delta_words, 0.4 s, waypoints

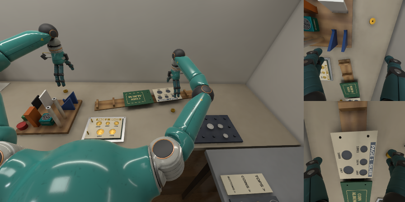R 172 569 743, 0 100 0, 25 0 -97, 126, tips 0 -86 139, 12 84 140, -12 85 140. L -459 463 671, 0 100 0, -6 0 100, 126, tips 0 83 140, 12 -82 142, -12 -82 142. Base. Camera 651, 4 68 73, 100 -6 0

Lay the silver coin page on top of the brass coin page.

R left 1 down 31 near 2 cw 1t500501500i500500500m500500500 L right 0 close 1t500500500i500500500m500500500 B500500500
